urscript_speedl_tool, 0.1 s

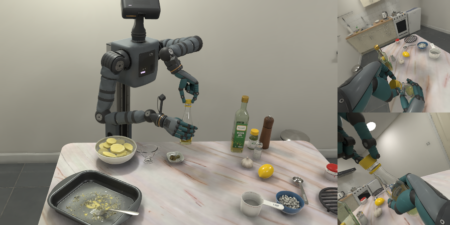R 153 720 1296, 97 26 -2, 7 -33 -94, 13, tips 16 30 123, 21 62 124, 5 55 121, -12 65 120, -27 76 108. L 123 598 1329, 2 95 -31, -99 -2 -11, 13, tips 15 -26 124, 15 -63 124, 7 -45 63, -10 -43 56, -22 -42 51. Camera 889, 3 45 89, 100 -6 0

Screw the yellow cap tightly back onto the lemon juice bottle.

speedl(in_tool([0.000, 0.000, 0.000, 0.00, 0.00, 0.00]), a=5) # right
rq_move(255) # right
set_thumb([0.000, 0.000, 0.000]) # right
set_index([0.000, 0.000, 0.000]) # right
set_middle([0.000, 0.000, 0.000]) # right
set_ring([0.000, 0.000, 0.000]) # right
set_little([0.000, 0.000, 0.000]) # right
speedl(in_tool([0.000, 0.000, 0.000, 0.00, 0.00, 0.00]), a=5) # left
rq_move(255) # left
set_thumb([0.000, 0.000, 0.000]) # left
set_index([0.000, 0.000, 0.000]) # left
set_middle([0.000, 0.000, 0.000]) # left
set_ring([0.000, 0.000, 0.000]) # left
set_little([0.000, 0.000, 0.000]) # left
